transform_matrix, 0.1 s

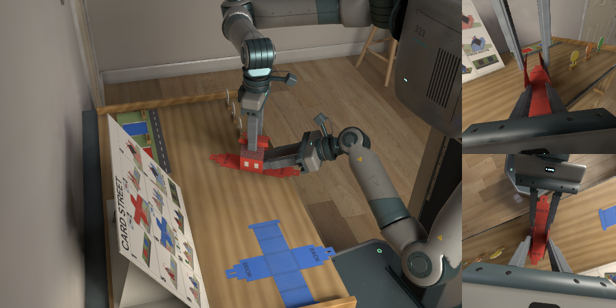R 462 -222 100, 0 0 -100, 64 77 0, 45. L 442 -207 35, 70 -58 -43, -64 -77 0, 37. Base. Camera 957 751 908, -31 -72 -62, -92 40 0
right matrix: -0.765 0.644 -0.001 0.462 0.644 0.765 -0.002 -0.222 0.000 -0.003 -1.000 0.100; gripper: 0.045
left matrix: 0.326 -0.640 0.696 0.442 -0.273 -0.769 -0.578 -0.207 0.905 -0.001 -0.425 0.035; gripper: 0.037
base: 0.000 0.000 0.000

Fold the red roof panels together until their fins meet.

right matrix: -0.765 0.644 -0.002 0.463 0.644 0.765 -0.001 -0.223 0.001 -0.003 -1.000 0.100; gripper: 0.035
left matrix: 0.325 -0.640 0.696 0.442 -0.272 -0.769 -0.579 -0.207 0.906 -0.001 -0.424 0.035
